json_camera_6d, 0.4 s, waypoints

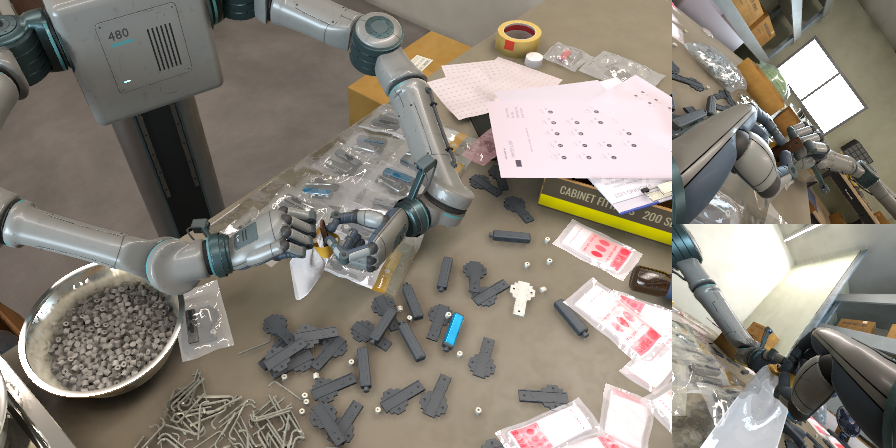R -27 25 903, 83 23 50, 51 -65 -56, 0, tips 17 40 104, 20 51 102, 7 32 70, -8 29 64, -17 31 56. L -20 16 886, -100 -7 2, 7 -75 66, 0, tips 18 -35 104, 19 -60 105, 7 -33 70, -8 -29 64, -17 -31 57. Camera 1562, -5 -67 -74
{"right": {"position": [-0.027, 0.025, 0.903], "rotation": [-0.196, -0.720, 0.666, 0.514, -0.654, -0.555], "gripper": 0.000, "thumb": [0.017, 0.040, 0.104], "index": [0.020, 0.051, 0.102], "middle": [0.007, 0.032, 0.070], "ring": [-0.008, 0.029, 0.064], "little": [-0.017, 0.031, 0.056]}, "left": {"position": [-0.020, 0.016, 0.886], "rotation": [0.033, -0.658, -0.752, 0.067, -0.749, 0.659], "gripper": 0.000, "thumb": [0.018, -0.035, 0.104], "index": [0.019, -0.060, 0.105], "middle": [0.007, -0.033, 0.070], "ring": [-0.008, -0.029, 0.064], "little": [-0.017, -0.031, 0.057]}}

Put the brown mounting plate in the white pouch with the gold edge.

{"right": {"position": [-0.028, 0.025, 0.903], "rotation": [-0.196, -0.720, 0.666, 0.514, -0.654, -0.555], "gripper": 0.000, "thumb": [0.020, 0.052, 0.096], "index": [0.023, 0.041, 0.094], "middle": [0.007, 0.032, 0.070], "ring": [-0.009, 0.029, 0.062], "little": [-0.017, 0.031, 0.058]}, "left": {"position": [-0.020, 0.017, 0.885], "rotation": [0.047, -0.662, -0.748, 0.068, -0.745, 0.664], "gripper": 0.004, "thumb": [0.017, -0.030, 0.105], "index": [0.018, -0.065, 0.106], "middle": [0.007, -0.033, 0.073], "ring": [-0.009, -0.029, 0.066], "little": [-0.017, -0.031, 0.059]}}
